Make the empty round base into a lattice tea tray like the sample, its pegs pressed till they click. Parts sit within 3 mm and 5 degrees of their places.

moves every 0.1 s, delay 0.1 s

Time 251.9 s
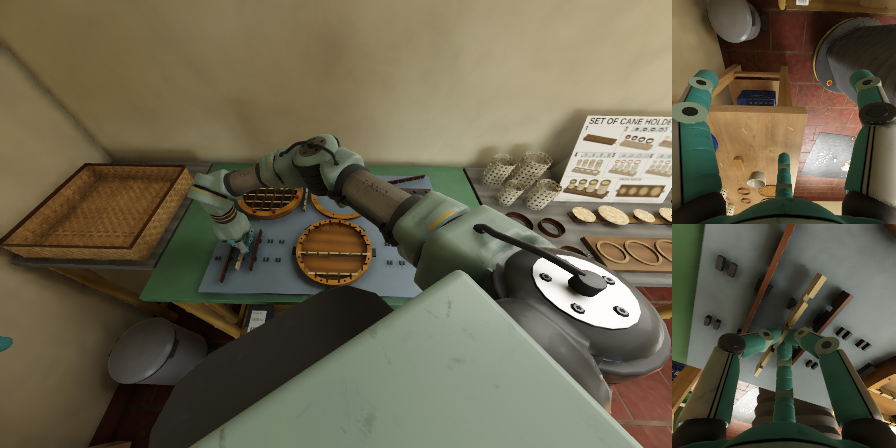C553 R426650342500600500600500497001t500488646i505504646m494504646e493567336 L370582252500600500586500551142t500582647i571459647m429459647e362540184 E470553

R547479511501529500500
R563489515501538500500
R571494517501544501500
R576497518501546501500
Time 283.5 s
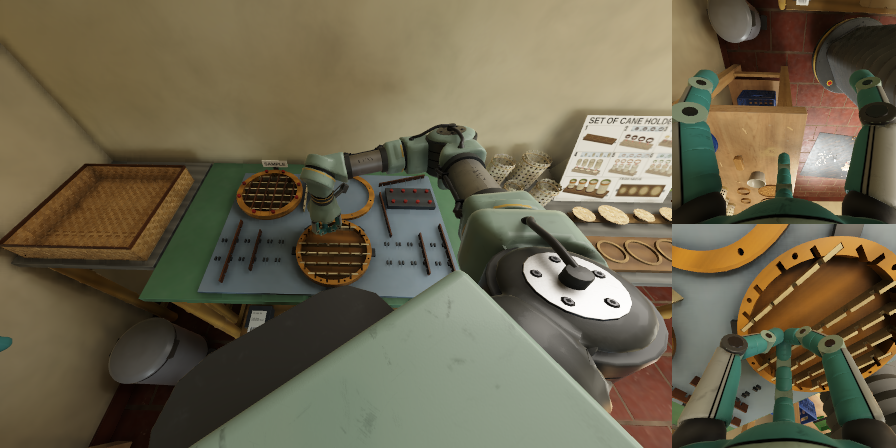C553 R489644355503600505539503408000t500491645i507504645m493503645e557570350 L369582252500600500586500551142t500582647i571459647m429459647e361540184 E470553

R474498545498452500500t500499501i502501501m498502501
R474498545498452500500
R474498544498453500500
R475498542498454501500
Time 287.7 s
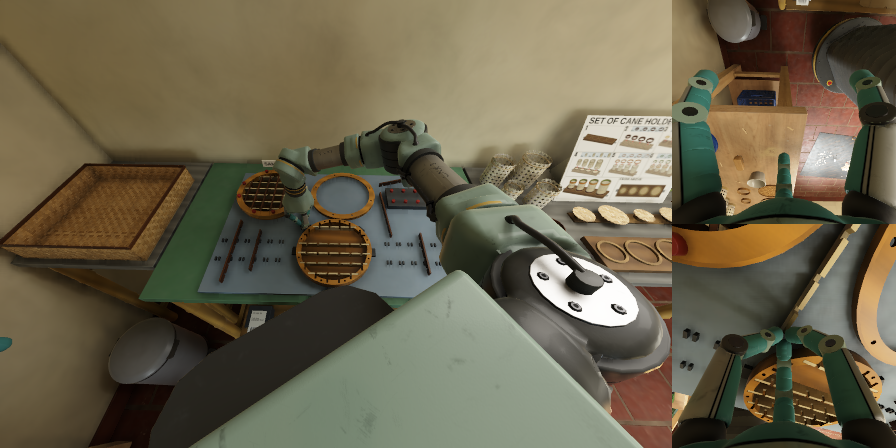C553 R469651366500600500600500497004t500490647i509505646m491505647e534568350 L369582251500600500586500551142t500582647i571459647m429459647e362540183 E470553

R501486500
R502489502t500491500i507505500m493505500
R502493507t500490500i508505500
R502497518500499500500m493505500
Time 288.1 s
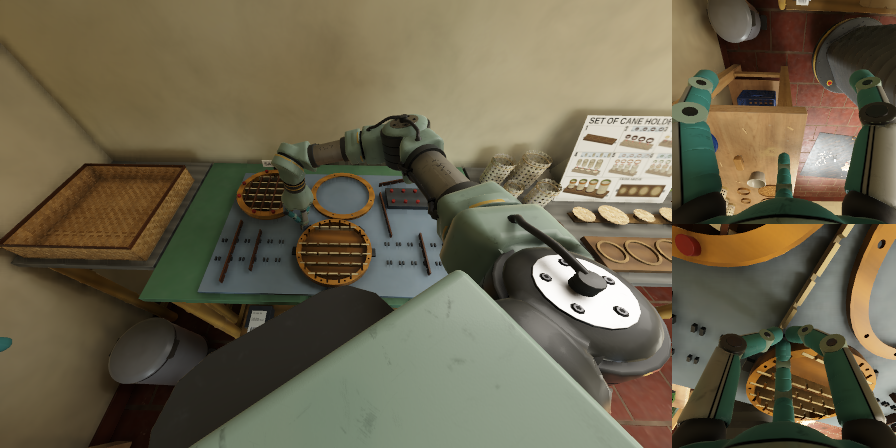C553 R469648366500600500600500497010t500487646i511506646m488506646e535566351 L369582251500600500586500551142t500582647i571459647m429459647e362540183 E470553

R502498531
R502499535
R502498529
R502499518
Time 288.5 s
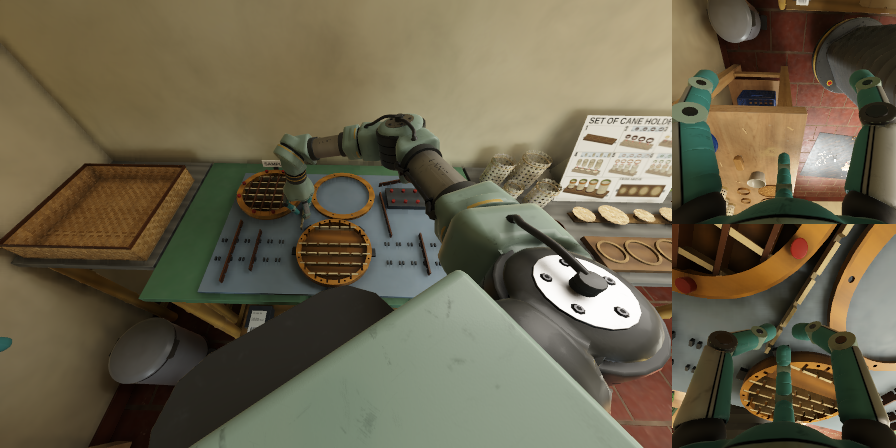C553 R470647376500600500600500498022t500481646i516509646m483509647e532566351 L369582251500600500586500551142t500582647i571459647m429459647e362540183 E470553

hold
hold
hold
hold
R502501499
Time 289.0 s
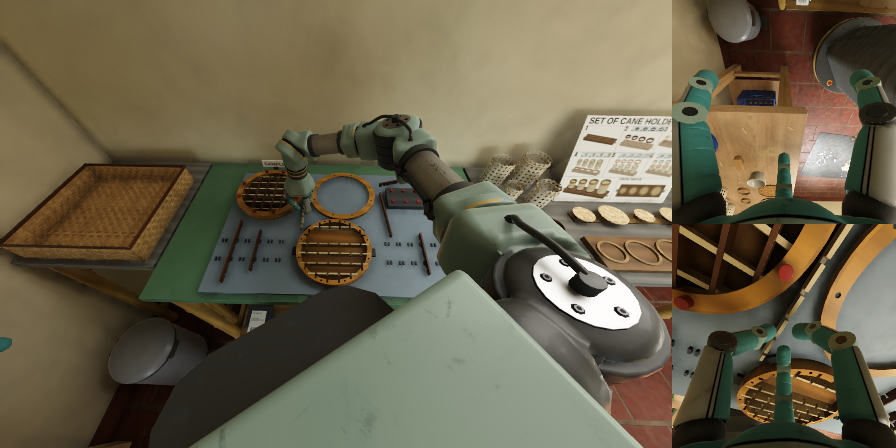C553 R470647379500600500600500498022t500481646i517509646m483509647e531566350 L369582251500600500586500551142t500582647i571459647m429459647e362540183 E470553

R502504499
R502510499
R502515499t500502500i498499500m503499500
R501514499t500503499i496498498m505498498
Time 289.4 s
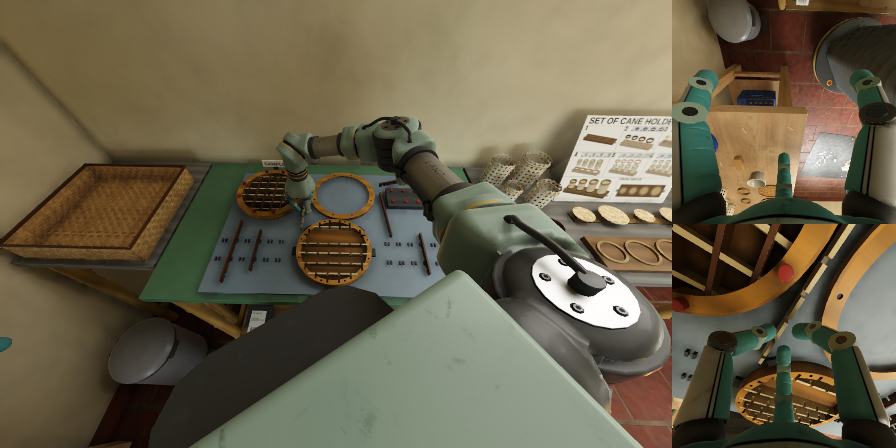C553 R470650379500600500600500498022t500481646i517509646m483509647e531567350 L369582251500600500586500551142t500582647i571459647m429459647e362540183 E470553

R501511499t500502500i498499500m503499500
R501505500t500504501i497498501m504498501
Rt500503501i498499501m502498501
Rt500504500i496498500m504497500
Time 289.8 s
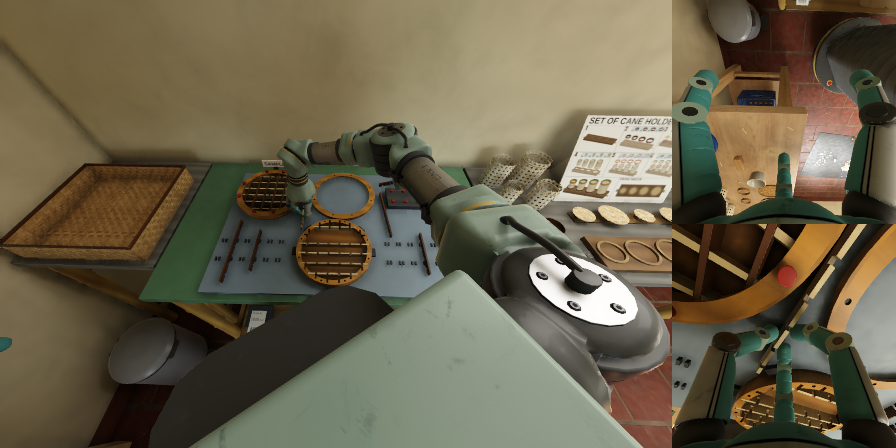C553 R470653379500600500600500498014t500485647i514508647m487508647e530570350 L369582251500600500586500551142t500582647i571459647m429459647e362540183 E470553

Rt500505500i495497500m505497500
Rt500505500m505497500
Rt500500499i495497500m500500499
Rt500499499i495496499m499500499
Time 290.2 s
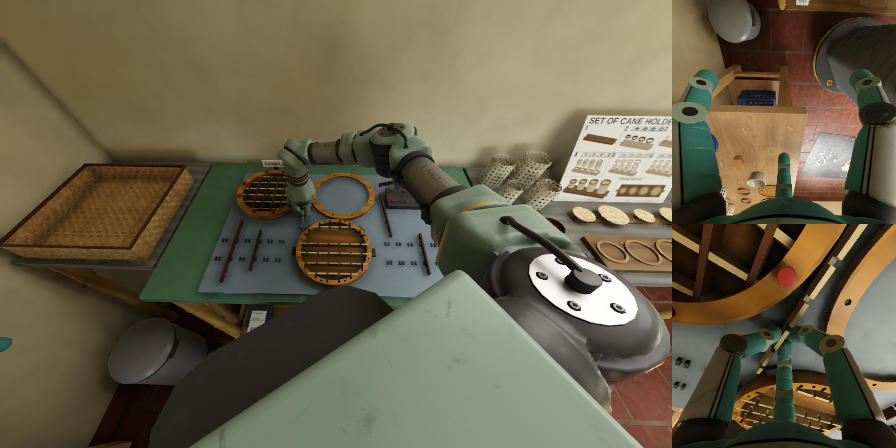C553 R470653379500600500600500498007t500488648i510506647m491506648e530570350 L369582251500600500586500551142t500582647i571459647m429459647e362540183 E470553

Ri494496499
Rt500508497i494495495m508495496
Rt500514494i489493492m515491492
Rt500518491i485490488m519489488
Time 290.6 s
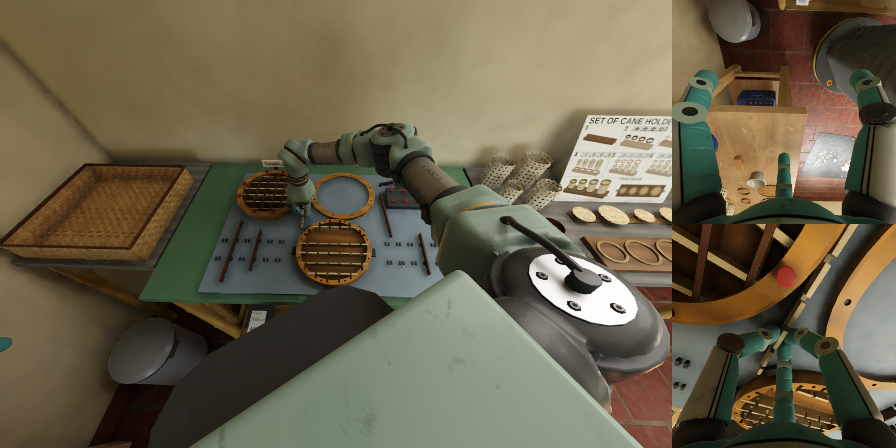C553 R470654379500600500600500498003t500488647i505504646m492505646e530570349 L369582251500600500586500551142t500582647i571459647m429459647e362540183 E470553

R502498499t500516492
R502494499
R502488499
R502477497501503500500
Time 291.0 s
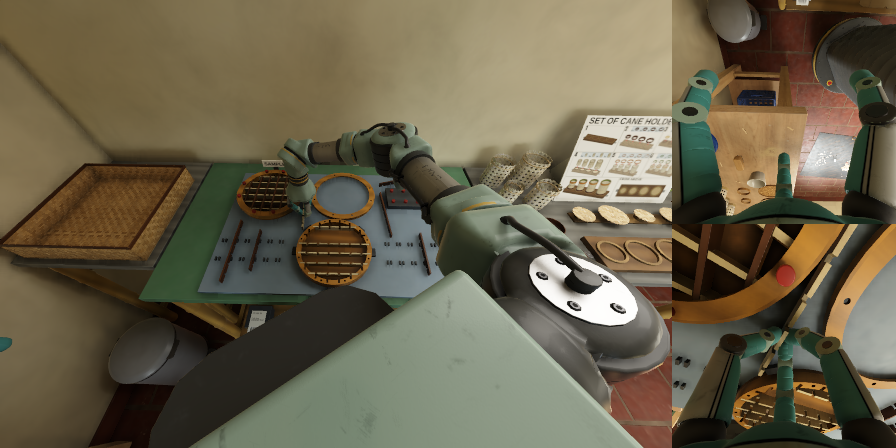C553 R470653379500600500600500498001t500489646i506504646m495505645e530570350 L369582251500600500586500551142t500582647i571459647m429459647e362540183 E470553

R504469494501508500500
R509470488501519500500
R513478482501529500500
R518489477501538500500
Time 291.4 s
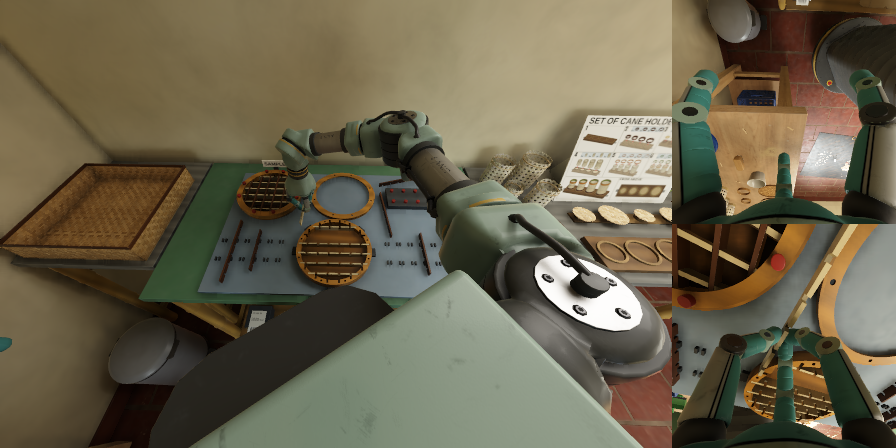C553 R471644377500600501599500486001t500489647i506504646m495505645e533564351 L369582251500600500586500551142t500582647i571459647m429459647e362540183 E470553

R519495474501543501500
R521498472501546501500
R521499471501548501500
R521499471501548501500
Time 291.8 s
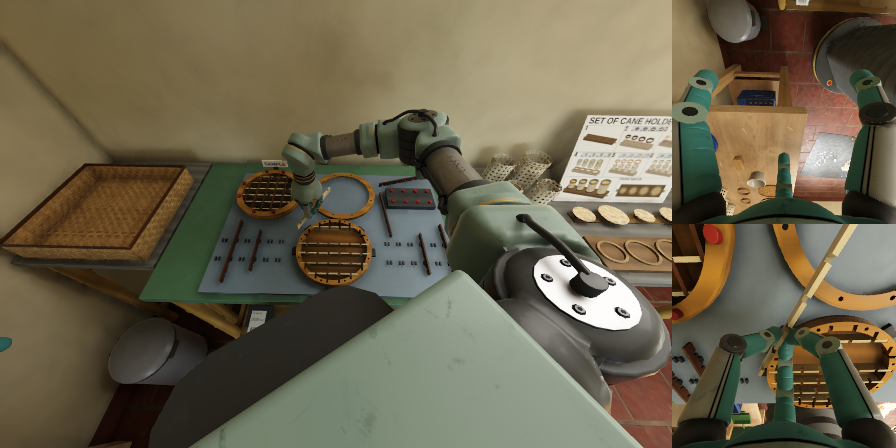C553 R477642368500600503580501441001t500489647i506504646m495505645e543564352 L369582251500600500586500551142t500582647i571459647m429459647e361540183 E470553

R520499472502548501500
R520499472502548502500
R520499472502547502500
R518502475501541502500
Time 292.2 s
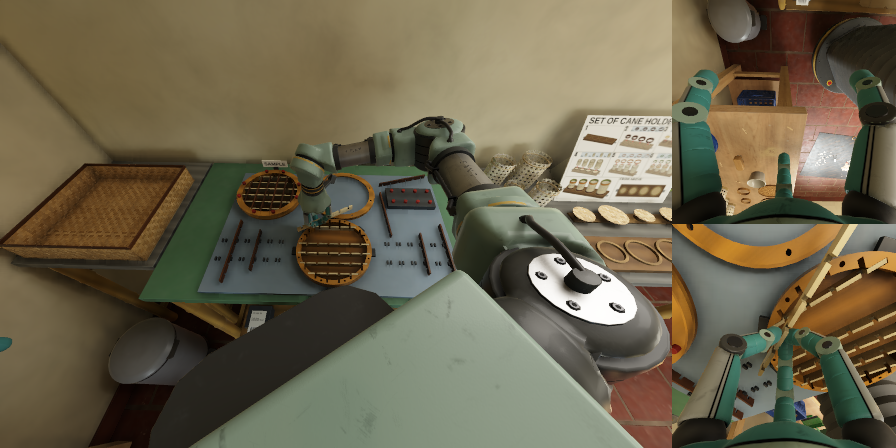C553 R484642359500600505537504407001t500489647i506504646m495505645e551567351 L369582251500600500586500551142t500582647i571459647m429459647e361540183 E470553

R515504480501534501500
R510508487500522501500
R506509493500513500500
hold
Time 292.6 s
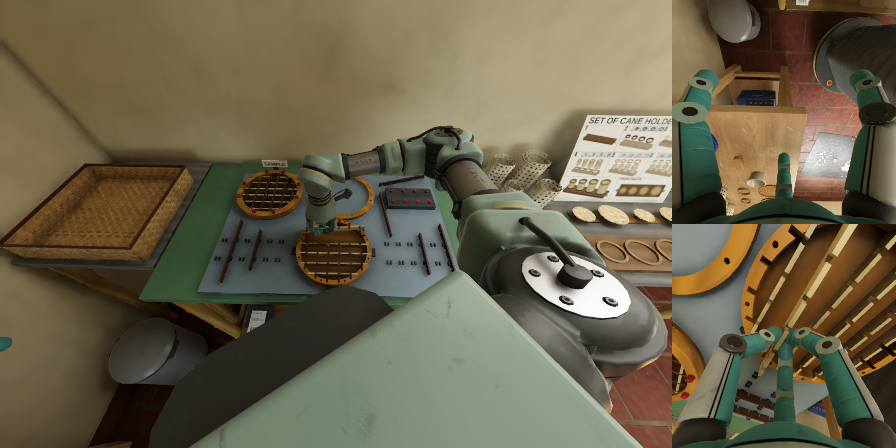C553 R488644353501600506501506400001t500489647i506504646m495505645e557571349 L369582252500600500586500551142t500582647i571459647m429459647e361540184 E470553

hold
R501500499
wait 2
R501499499500502500500
R501499499500503500500
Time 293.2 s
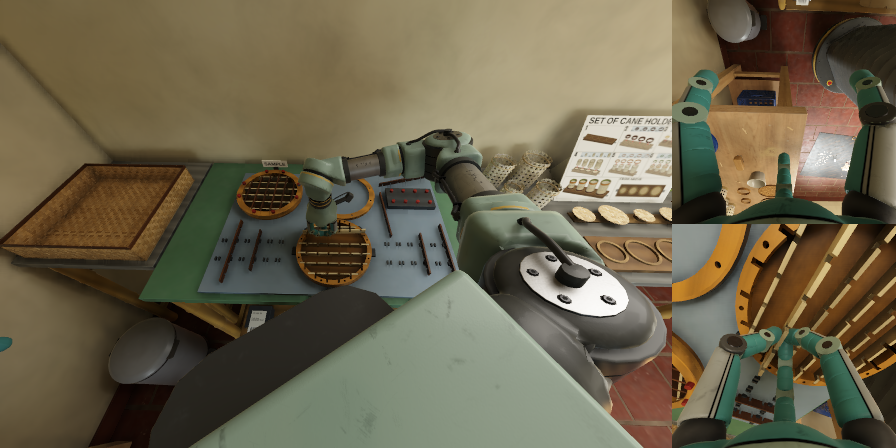C553 R488646352501600505498505400001t500489647i506504646m495505645e557573349 L369582252500600500586500551142t500582647i571459647m429459647e361540184 E470553

R501499500500504500500
R501499500500503500500
hold
hold
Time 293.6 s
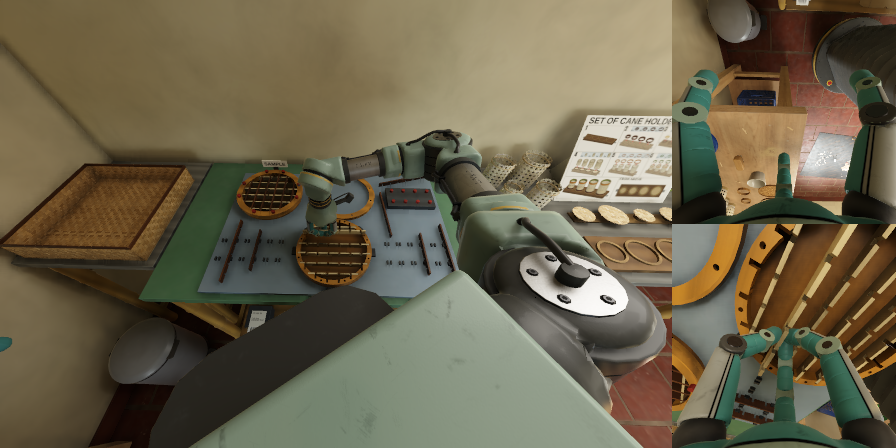C553 R488646352502600505494505400001t500489647i506504646m495505645e557573349 L369582252500600500586500551142t500582647i571459647m429459647e361540184 E470553

hold
R502500499
R502502499500501500500
R502505499
R501506500
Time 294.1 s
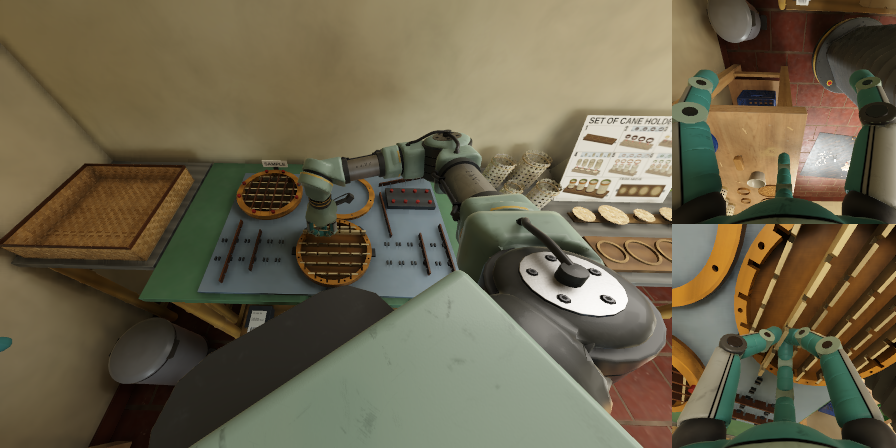C553 R488646352502600505493505400001t500489647i506504646m495505645e557574349 L369582252500600500586500551142t500582647i571459647m429459647e361540184 E470553

R501506500
R501506500
R501506499
R501506499
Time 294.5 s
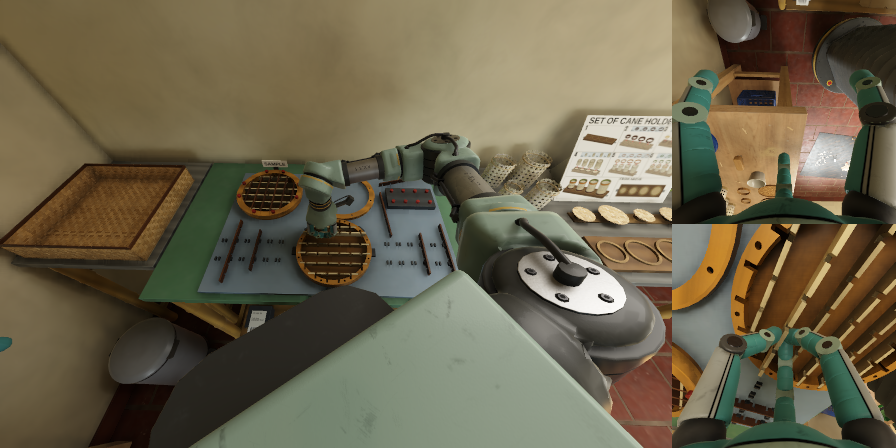C553 R489649352502600505493505400001t500489647i506504646m495505645e557575348 L369582252500600500586500551142t500582647i571459647m429459647e361540184 E470553

R501506499
R501506500
R501505500
hold
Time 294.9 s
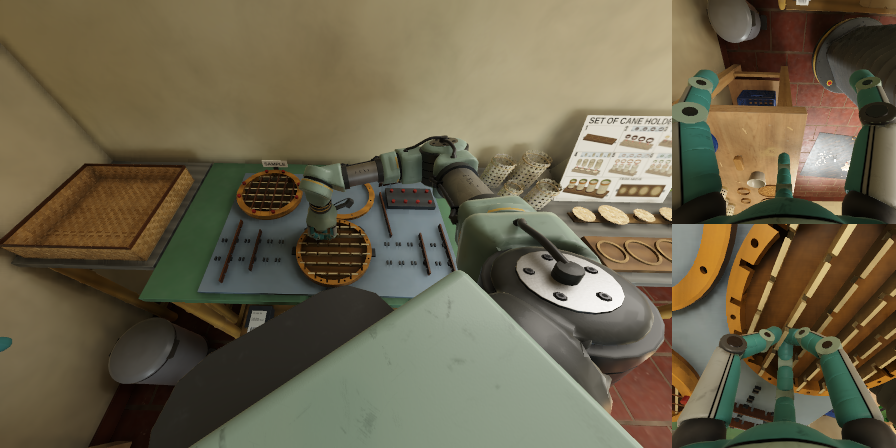C553 R488651352502600505493505400001t500489647i506504646m495505645e556576348 L369582252500600500586500551142t500582647i571459647m429459647e361540184 E470553

hold
hold
hold
Rt500508496i492495494m508494495
Rt500501500i499500500m501500500
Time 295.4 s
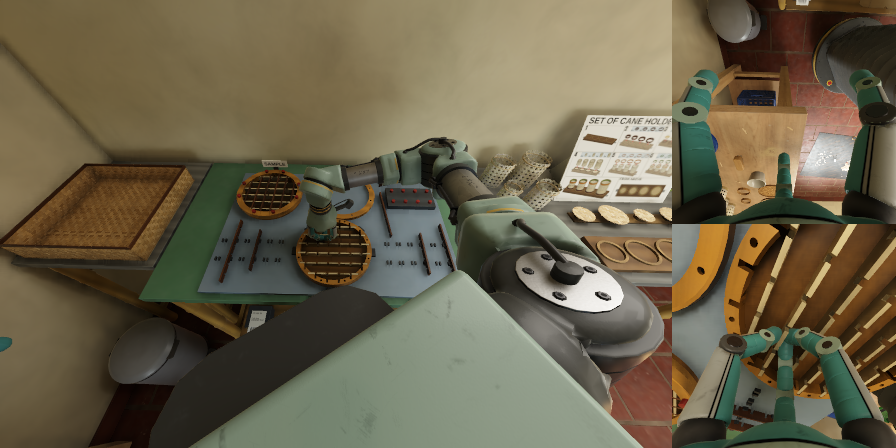C553 R488652353502600505493505400001t500489647i506504646m495505645e556577348 L369582252500600500586500551142t500582647i571459647m429459647e361540184 E470553

Rt500499500i501501500m499501500
Rt500497500i502501500m498501500
Rt500497499i503501499m497501499
hold
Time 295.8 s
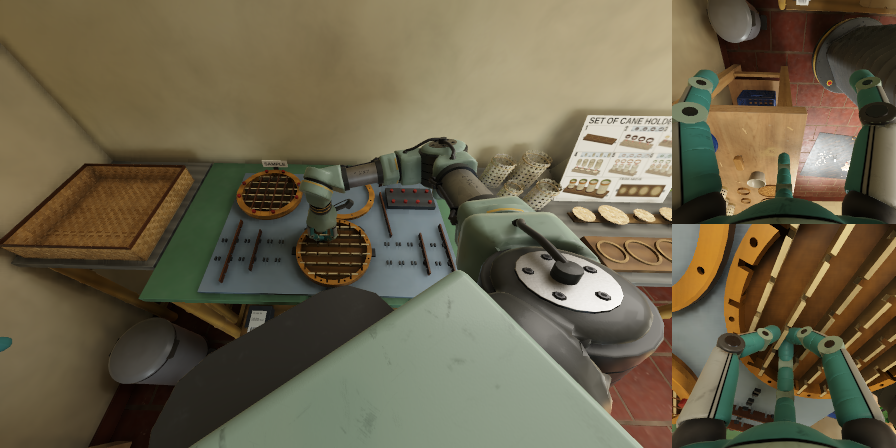C553 R488652352502600505493505400007t500486647i508506647m493507646e556577348 L369582252500600500586500551142t500582647i571459647m429459647e361540184 E470553

Rt500499500
Rt500501500i503501500m498500500
R501497499t500499500i504502501m496501501
R501494499i504501501
R502490499
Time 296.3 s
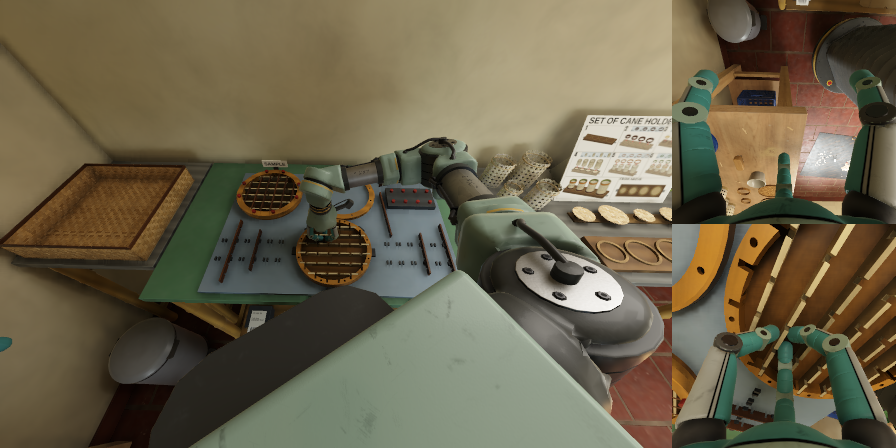C553 R488652352502600505493505400011t500485647i511507646m490507645e556577348 L369582252500600500586500551142t500582647i571459647m429459647e361540184 E470553

R503487500499499501500m498500501
R511483499499495500500t500497500i503502500m496501501
R524480497499489500500
R543481493499481499500
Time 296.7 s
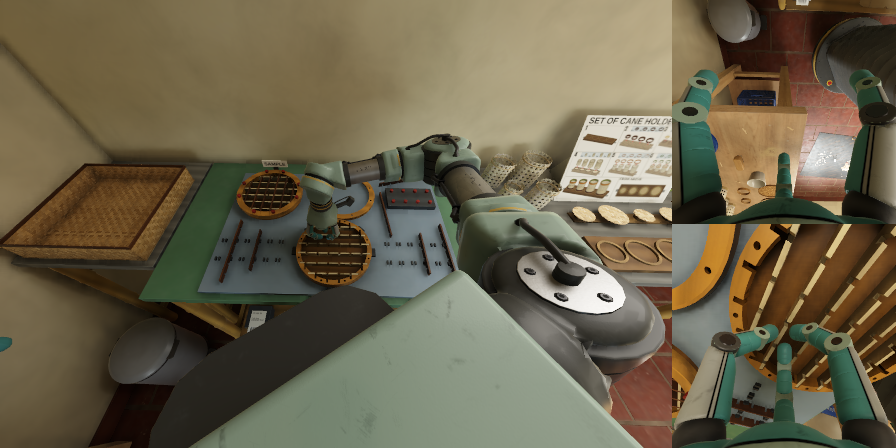C553 R489648352501600505494505400016t500483646i514508647m486508647e558575348 L369582252500600500586500551142t500582647i571459647m429459647e361540184 E470553

R562487491499473499500
R575494489499467499500
R582498488498463499500
R584499487498462499500
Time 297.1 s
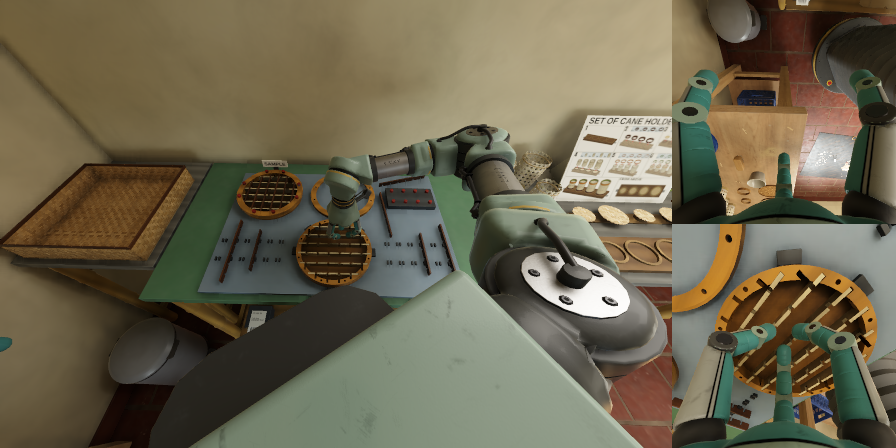C553 R507644350501600504522504402021t500481646i516510647m484509647e575568345 L369582251500600500586500551142t500582647i571459647m429459647e361540183 E470553

R584499487498461499500
R583499487498461499500
R583500487498461499500
R583499487498461500500
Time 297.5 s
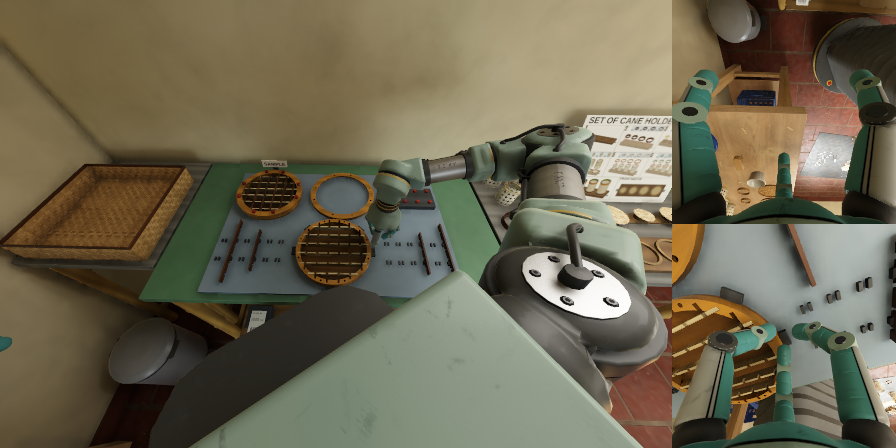C553 R534644346501600503562502421021t500481646i516510647m484509647e599561332 L369582252500600500586500551142t500582647i571459647m429459647e361540184 E470553

R584499487499461500500
R584499487499461500500
R583499487499461500500
R576499488499464500500
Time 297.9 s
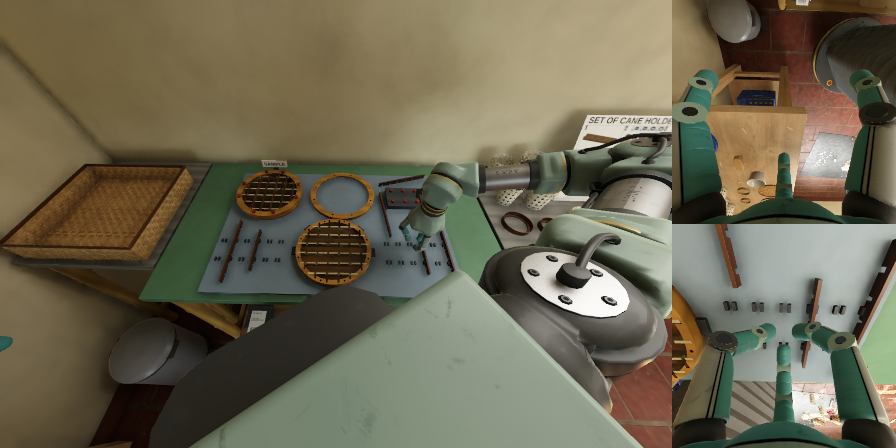C553 R562644342500600501590501456021t500481646i516510647m484509647e618554312 L369582252500600500586500551142t500582647i571459647m429459647e361540184 E470553

R566499490499469500500
R548500493500477500500e514490469
R529502496500486500500
R513505498
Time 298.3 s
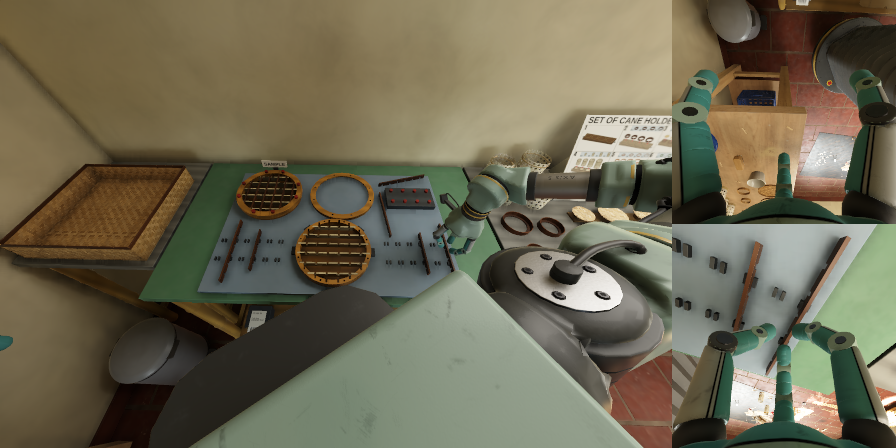C553 R585644339499600500600501491021t500481646i516510647m484509647e627547296 L369582252500600500586500551142t500582647i571459647m429459647e360540184 E470553

R505508499
R502508498500499499500
hold
R500501499
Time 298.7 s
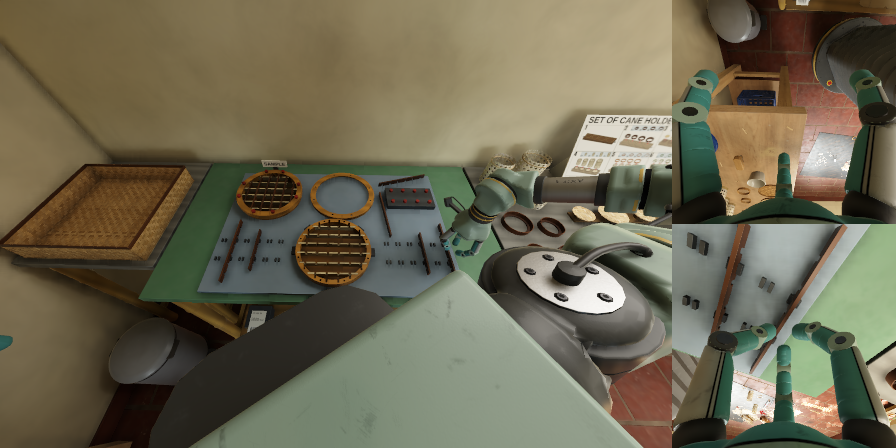C553 R588647338499600500600501497021t500481646i516510647m484509647e627548295 L369582252500600500586500551142t500582647i571459647m429459647e361540184 E470553

hold
hold
R500499499
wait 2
R500501499
R499504499
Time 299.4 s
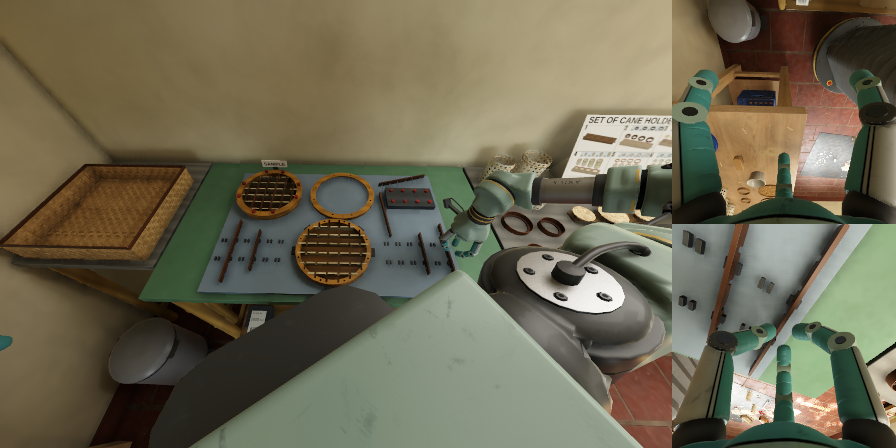C553 R588647338500600500600500498021t500481646i516510647m484509647e627548296 L369582252500600500586500551142t500582647i571459647m429459647e361540184 E470553

R499510499
R500515499i500499500m501499499
R500515499t500504499i495497498m506497498
R501511499t500503500i497498500m504498500
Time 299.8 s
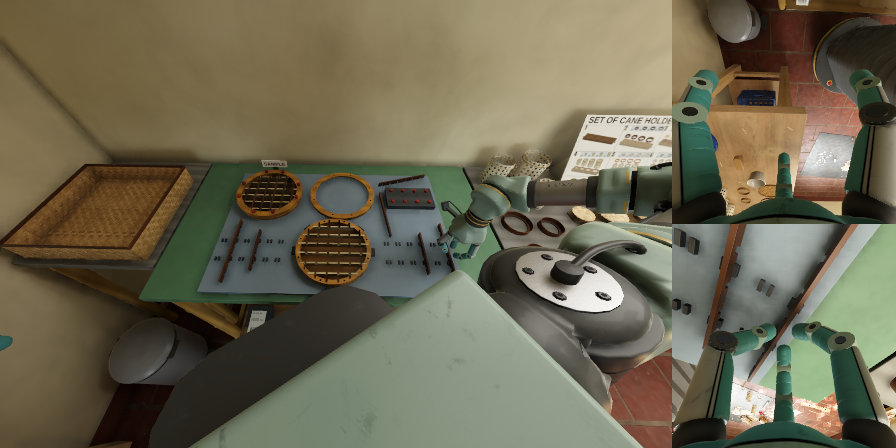C553 R588651338500600500600500498021t500481646i516509647m484509647e626549298 L369582252500600500586500551142t500582647i571459647m429459647e361540184 E470553

R500506499t500504500i496498500m504498500
Rt500504501i497498501m503498501
Rt500504500i496498500m504498500
Rt500505500i496498500m504498500
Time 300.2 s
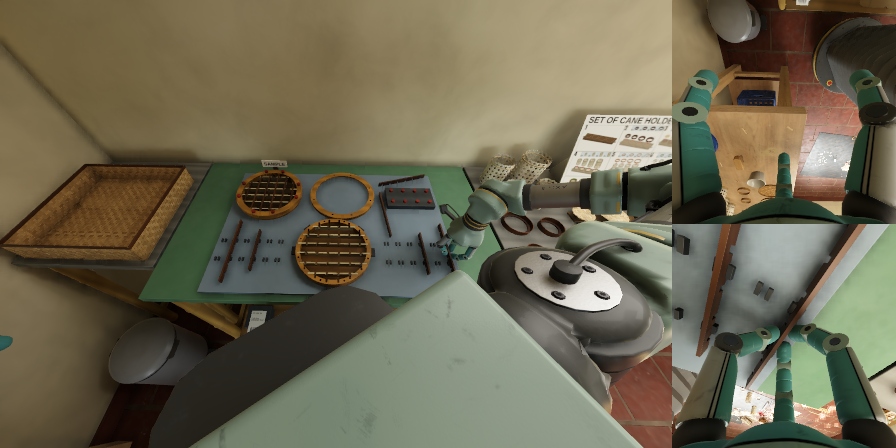C553 R588654338500600500600500498010t500486647i512507647m489506647e626549299 L369582252500600500586500551142t500582647i571459647m429459647e361540184 E470553

Rt500500499i495497500m501499500
hold
Rt500500499i495496499
Rt500504499i496497498m504497498
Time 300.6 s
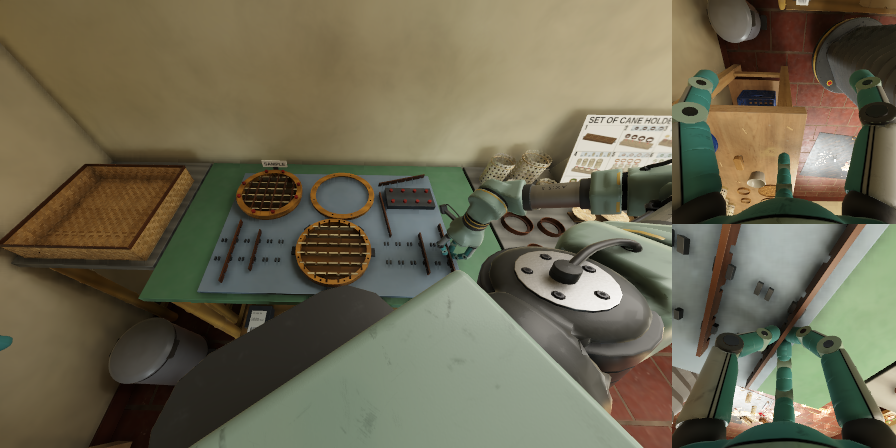C553 R588654338500600500600500498007t500486646i507505647m491506647e626550299 L369582252500600500586500551142t500582647i571459647m429459647e361540184 E470553

Rt500510496i490494493m511493493
Rt500514493i485491488m517490489
Rt500515492i484490488m517490488
R500498499
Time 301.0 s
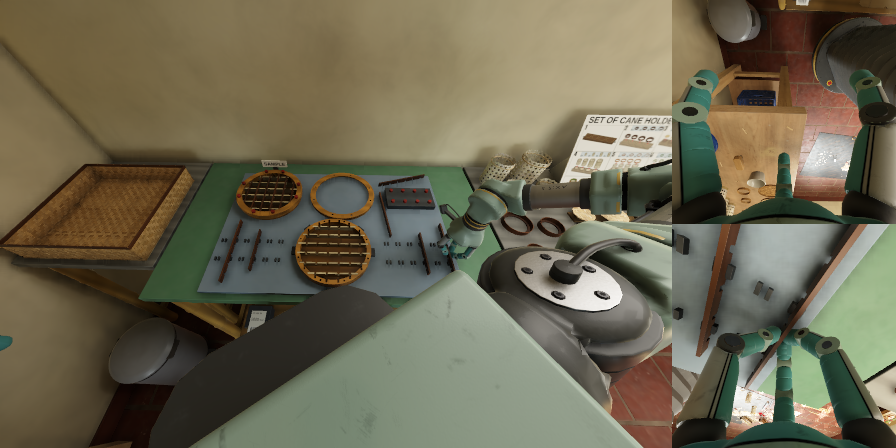C553 R588654338500600500600500498001t500488646i505504645m493504646e626550299 L369582252500600500586500551142t500582647i571459647m429459647e361540184 E470553

R501493499t500514493
R499487499
R493476499
R483468500500500501500
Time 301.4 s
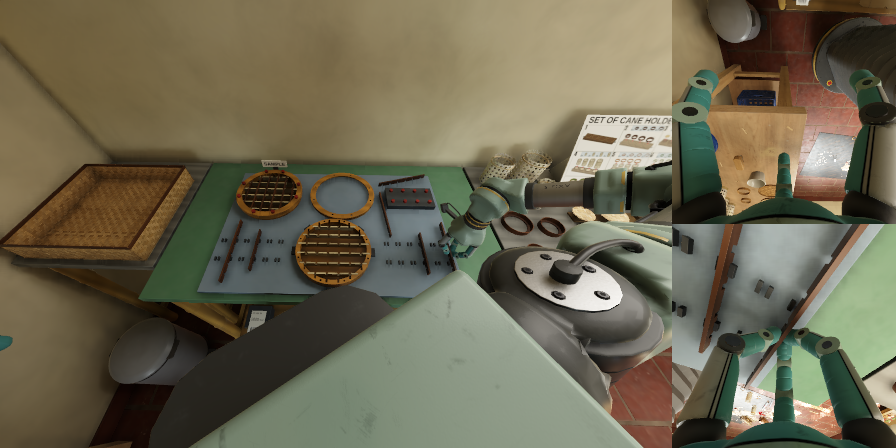C553 R588651338500600500600500498001t500488646i505504645m494504645e626549298 L369582252500600500586500551142t500582647i571459647m429459647e361540184 E470553

R463471500
R443480501
R425490501500500501500
R417495502500500502500
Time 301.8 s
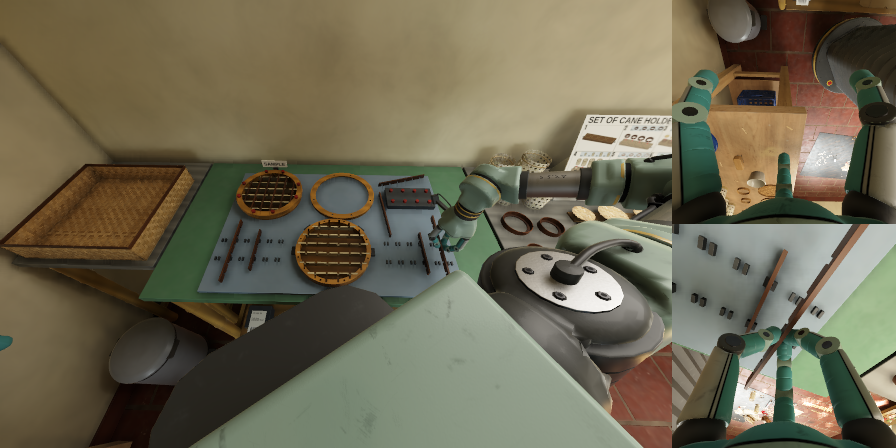C553 R575643339499600500600501498001t500488646i505504645m494504645e625549300 L369582252500600500586500551142t500582647i571459647m429459647e360540185 E470553

R414497501
R413498501500500502500e450524563
R412498500500500502500e441523563
R413498501500500502500e434521560
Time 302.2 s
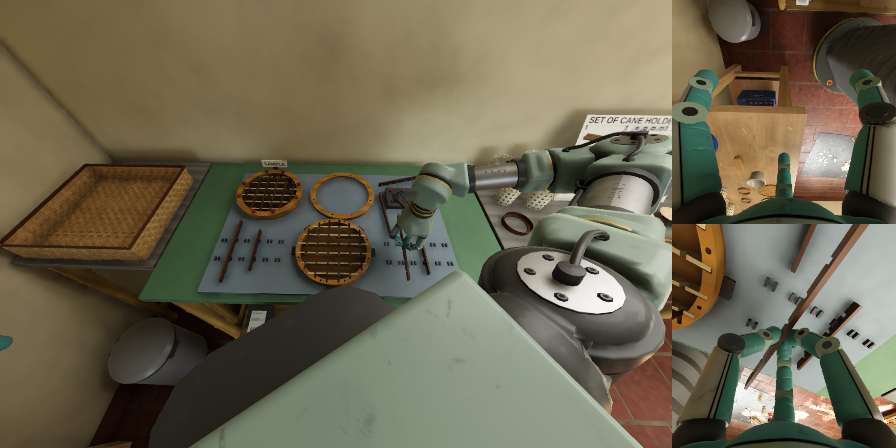C553 R546642339497600500600503498001t500488646i505504645m494504645e613557319 L369582252500600500586500551142t500582647i571459647m429459647e361540184 E470553

R413498500500500502500e428520555
R414499501e424518549
R422501500500500502500
R434504500
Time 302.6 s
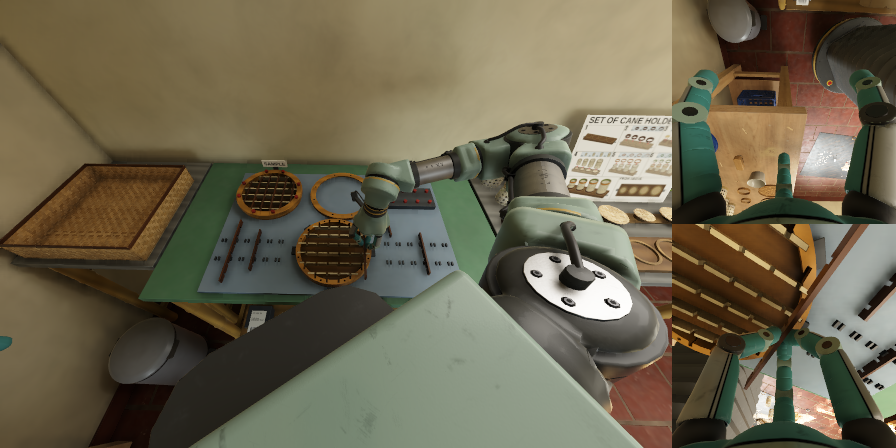C553 R517642340496600499600504498001t500488646i505504645m494504645e590563338 L369582252500600500586500551142t500582647i571459647m429459647e361540184 E470553

R456507500
R475509499
R491507499501499501500
hold
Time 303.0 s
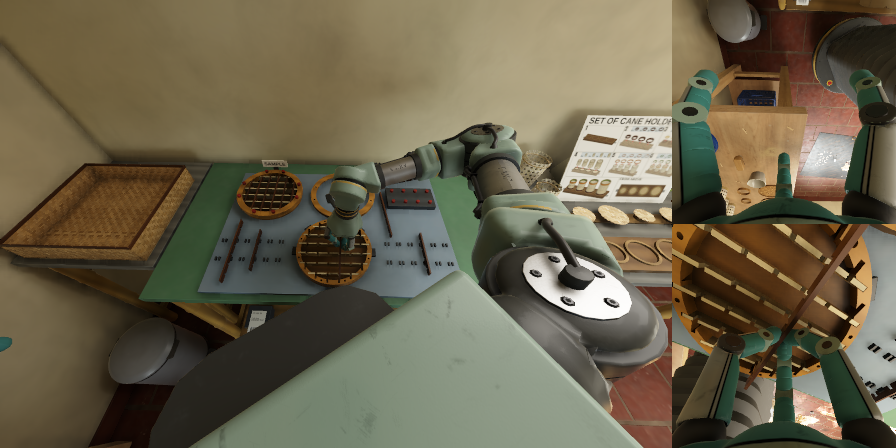C553 R502645340495600499600505497001t500488646i505504645m494504645e574568345 L369582251500600500586500551142t500582647i571459647m429459647e362540184 E470553

hold
R501499500500500501500
R501499500
hold
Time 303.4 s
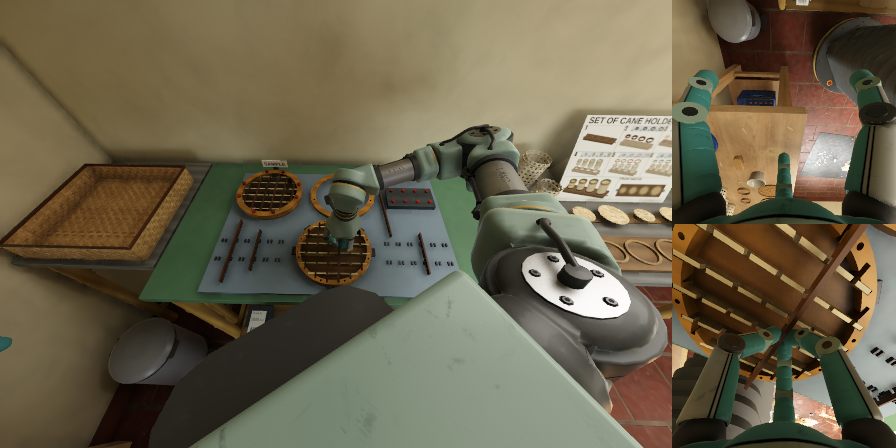C553 R502646340494600500600506498001t500488646i505504645m494504645e573569346 L369582252500600500586500551142t500582647i571459647m429459647e361540184 E470553

hold
R501500499
R501503500
R501505500499499500500
R501505500
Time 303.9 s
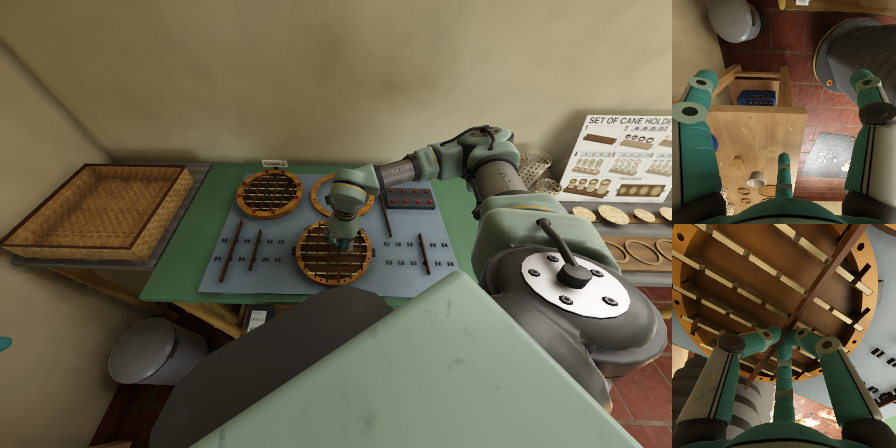C553 R502646340494600500600506498001t500488646i505504645m494504645e573569345 L369582252500600500586500551142t500582647i571459647m429459647e361540184 E470553

R500504500
R500504500
R501504500
R501504499
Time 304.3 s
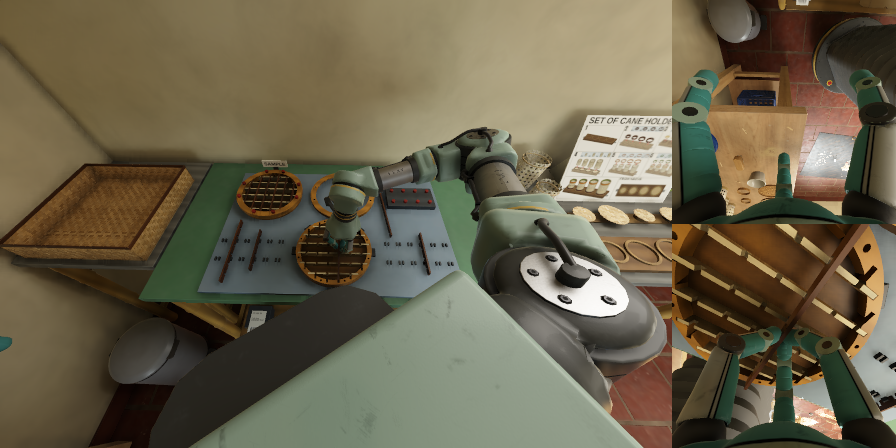C553 R501648341494600499600506499001t500488646i505504645m494504645e573570345 L369582252500600500586500551142t500582647i571459647m429459647e361540184 E470553

R501504499
R501504499
R501504499
hold
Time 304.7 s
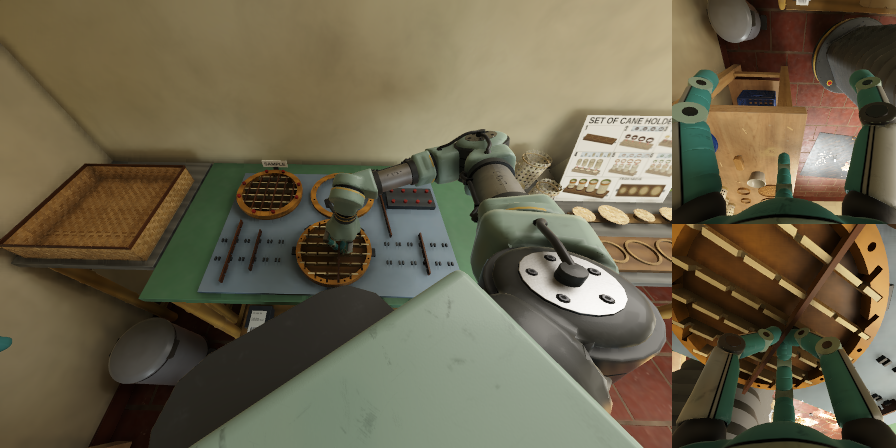C553 R502650341494600499600506499001t500488646i505504645m494504645e573571345 L369582252500600500586500551142t500582647i571459647m429459647e361540184 E470553

hold
R501497499
R501493499
R501489499502500500500i485490489
R501486499505500500500
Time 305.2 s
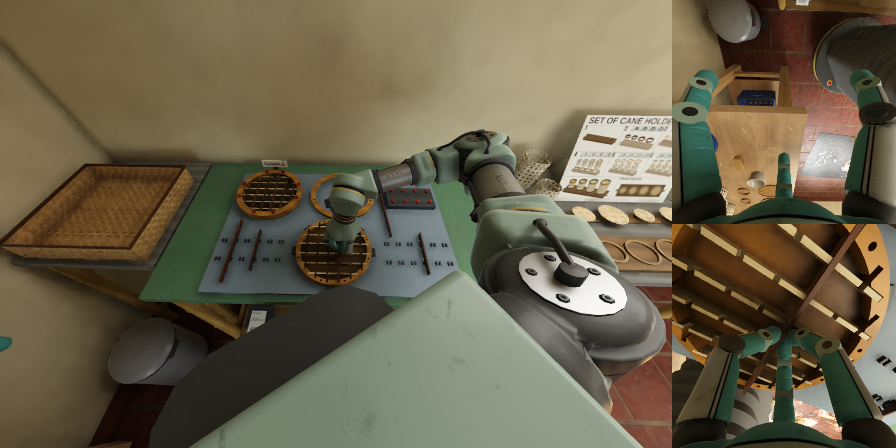C553 R502650341494600499600506499001t500488646i505504645m494504645e573571345 L369582252500600500586500551142t500582647i571459647m429459647e361540184 E470553

R501489498507500499500
R501494498507500499500
hold
hold
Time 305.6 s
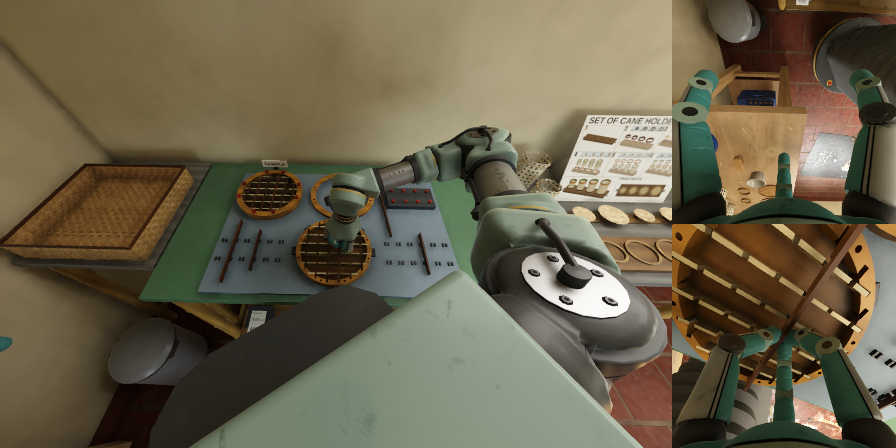C553 R502647340495600505600505499001t500488646i505504645m494504645e572569346 L369582252500600500586500551142t500582647i571459647m429459647e361540184 E470553

hold
hold
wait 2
R501500500498500501500
R501501500495500501500
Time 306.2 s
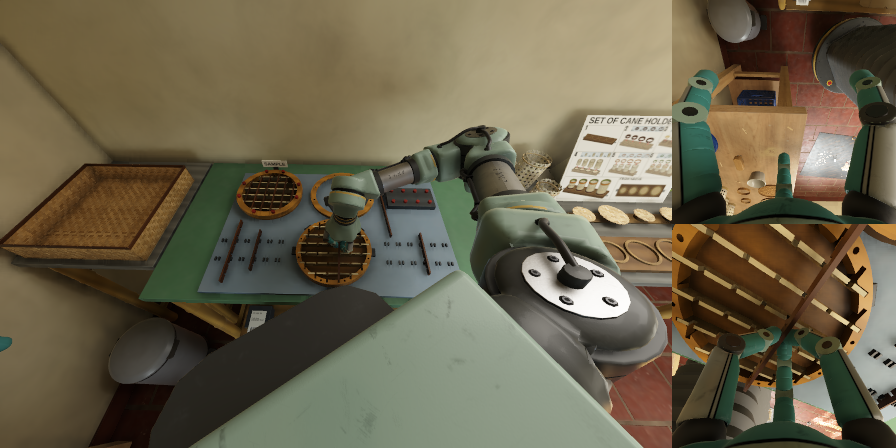C553 R502647340495600507600505499001t500488646i505504645m494504645e572569346 L369582252500600500586500551142t500582647i571459647m429459647e361540184 E470553

R501503500
R501504500497500501500
R501504499
R501504499
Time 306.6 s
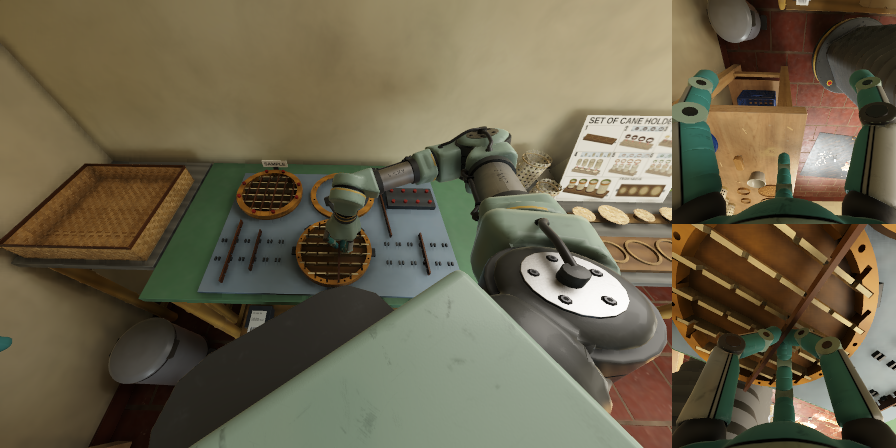C553 R502648340494600502600506499001t500488646i505504645m494504645e573570345 L369582252500600500586500551142t500582647i571459647m429459647e361540184 E470553

R501504499
R501504499
R501504500
R501504500
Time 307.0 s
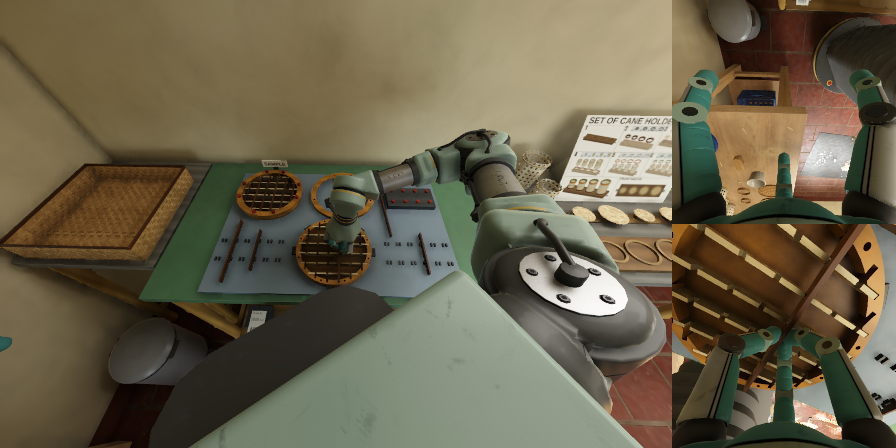C553 R502649340494600502600506499001t500488646i505504645m494504645e573571345 L369582252500600500586500551142t500582647i571459647m429459647e361540184 E470553

hold
hold
hold
Rt500510495i489492492m512493492
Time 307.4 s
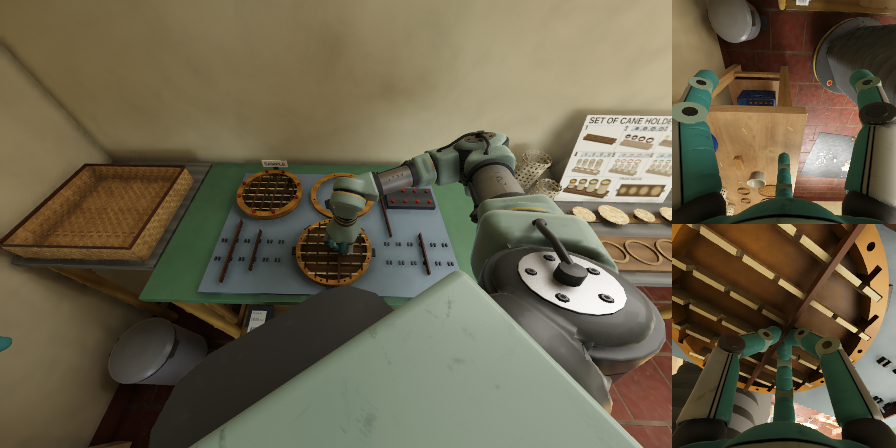C553 R502651340494600502600506499001t500488646i505504645m494504645e573572345 L369582252500600500586500551142t500582647i571459647m429459647e361540184 E470553

Rt500504499i496497498m504497498
Rt500499500i501500500m499500500
Rt500498500i502501500m498501500
Rt500498499i502501500m497501500
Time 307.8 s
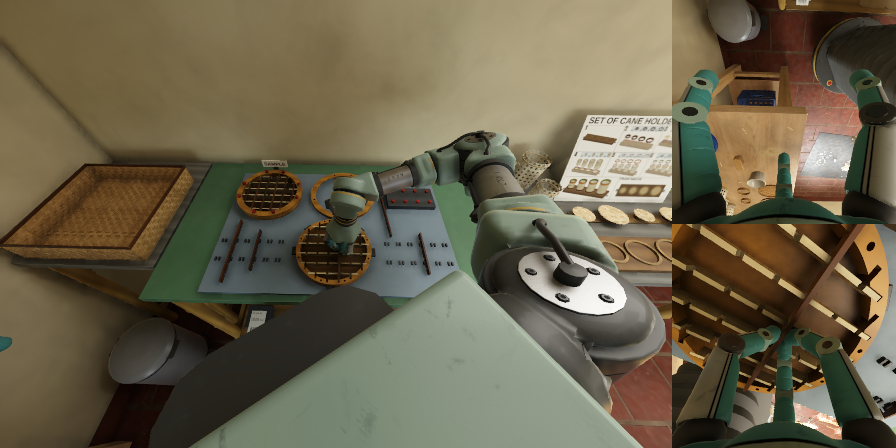C553 R502651341494600502600506499003t500487647i505504646m493504646e573572345 L369582252500600500586500551142t500582647i571459647m429459647e361540184 E470553

Ri502501500m498501500
Rm498501500
Rm497501501
R500499499t500499500i504502501m496502501
R501496499t500500501m495502501
R500493499t500501500i505502501
